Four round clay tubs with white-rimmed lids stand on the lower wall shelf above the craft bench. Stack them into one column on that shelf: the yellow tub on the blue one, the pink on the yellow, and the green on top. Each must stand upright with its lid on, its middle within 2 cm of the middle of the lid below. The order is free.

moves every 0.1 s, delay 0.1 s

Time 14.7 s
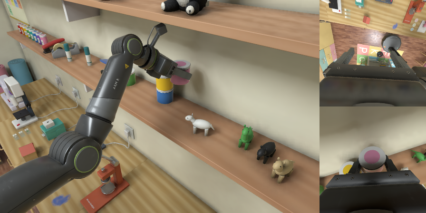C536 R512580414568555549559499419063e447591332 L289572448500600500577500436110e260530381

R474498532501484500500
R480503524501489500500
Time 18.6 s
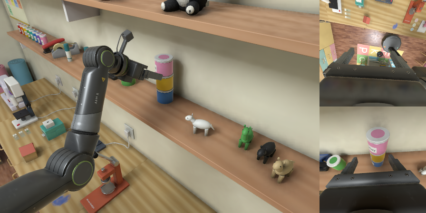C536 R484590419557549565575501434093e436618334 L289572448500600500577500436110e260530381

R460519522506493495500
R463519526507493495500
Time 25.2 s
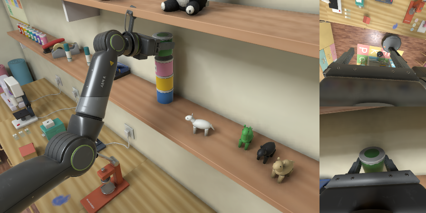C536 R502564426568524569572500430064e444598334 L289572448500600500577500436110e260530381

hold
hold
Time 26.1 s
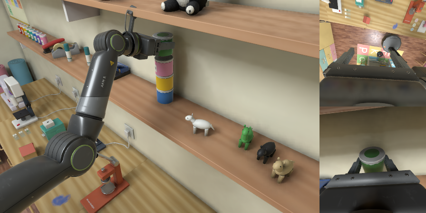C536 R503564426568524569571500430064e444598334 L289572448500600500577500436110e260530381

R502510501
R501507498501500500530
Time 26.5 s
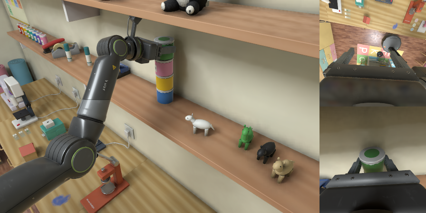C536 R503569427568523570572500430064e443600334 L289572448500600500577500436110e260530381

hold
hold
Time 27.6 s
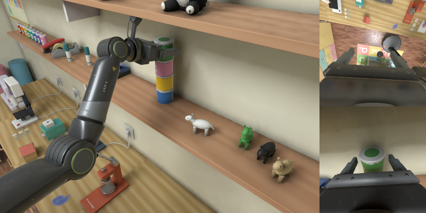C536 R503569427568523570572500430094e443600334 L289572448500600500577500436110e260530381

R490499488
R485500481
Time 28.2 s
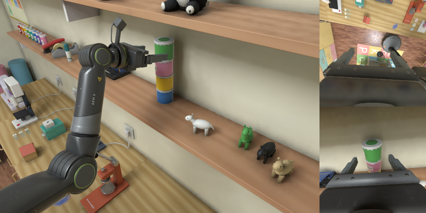C536 R490569414568523570572500430094e441614332 L289572448500600500577500436110e260530381

R474502472
R481501479
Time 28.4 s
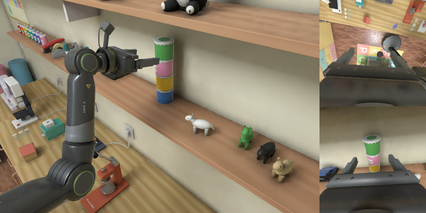C536 R484570408568523570572500430094e439619331 L289572448500600500577500436110e260530381

R489500486
R495500492
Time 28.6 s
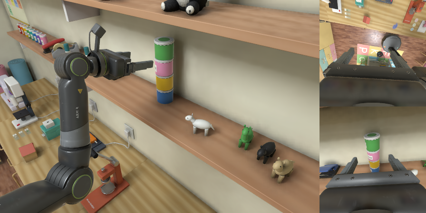C536 R481570405568523570572501430094e438621331 L289572448500600500577500436110e260530381

hold
hold
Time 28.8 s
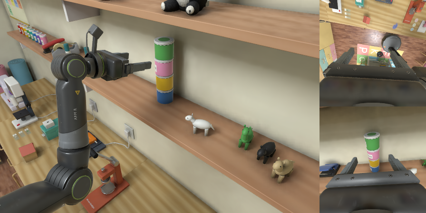C536 R481570404568523570571501430094e438621331 L289572448500600500577500436110e260530381

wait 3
R500499498
R500499499
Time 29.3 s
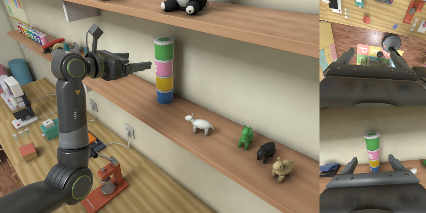C536 R481570404568523570571500430094e438621331 L289572448500600500577500436110e260530381

hold
hold
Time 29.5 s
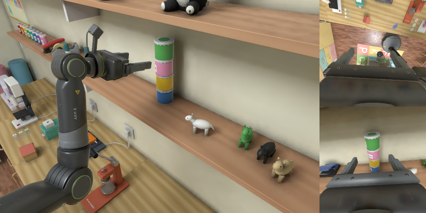C536 R481570405568523570571500430094e437621332 L289572448500600500577500436110e260530381

hold
hold
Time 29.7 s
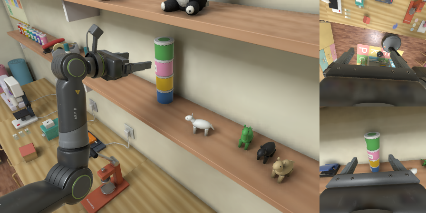C536 R481570405568523570571500430094e437621332 L289572448500600500577500436110e260530381

hold
hold
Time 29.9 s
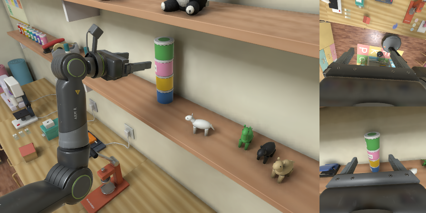C536 R481570405568523570571501430094e437621332 L289572448500600500577500436110e260530381

hold
hold
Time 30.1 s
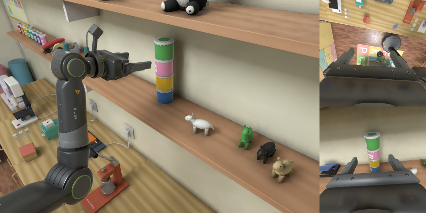C536 R481570405568523570571501430094e437621332 L289572448500600500577500436110e260530381

done
